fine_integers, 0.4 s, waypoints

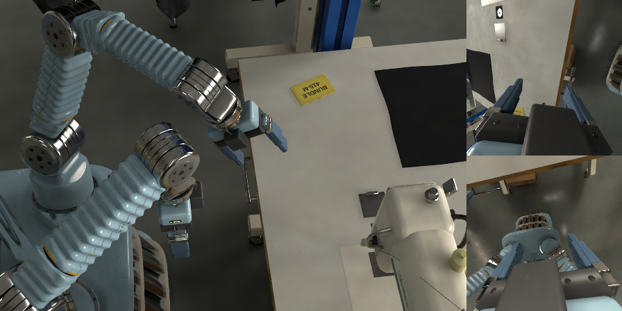R 344 -166 921, 0 0 -100, 0 -100 0, 94. L 509 10 844, 48 -10 -87, -87 8 -49, 85. Camera 385 -675 1964, 5 52 -85, 99 -11 -1
34375,-16628,92064,-31409,20,2,9400,50949,967,84395,-18596,20639,-5903,8453

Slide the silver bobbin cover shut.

34372,-16642,92061,-31409,21,-3,9400,67192,-3079,85053,-15120,18306,-9681,8453
